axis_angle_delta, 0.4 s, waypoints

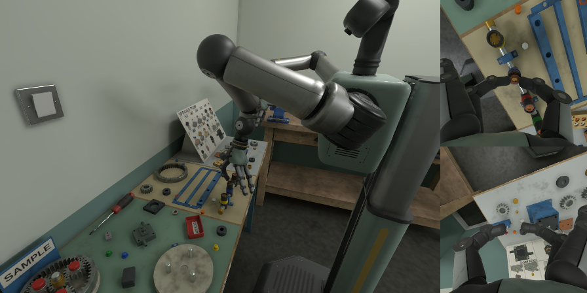R 471 -362 175, 0 -1 -100, 8 100 -1, 22, tips 0 -21 129, 23 102 129, 0 19 130, -23 102 129. L 406 159 81, 9 25 -96, 94 -34 0, 12, tips 0 17 129, 23 -99 132, 0 -12 131, -23 -95 135. Base. Camera 120 790 553, 43 -80 -42, -88 -48 3

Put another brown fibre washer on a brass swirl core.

right position: 0.0 0.0 0.0; gripper: 2.2; thumb: 0.0 -0.1 0.0; index: 0.0 0.0 0.0; middle: 0.0 0.0 0.0; ring: 0.0 0.0 0.0
left position: 0.0 0.0 -0.7; rotation: -0.73 -0.69 -0.02 0.1; gripper: 0.8; thumb: 0.0 -0.1 -0.1; index: 0.0 -0.1 0.0; middle: 0.0 0.2 -0.1; ring: 0.0 0.0 0.0
base: 0.0 0.0 0.0
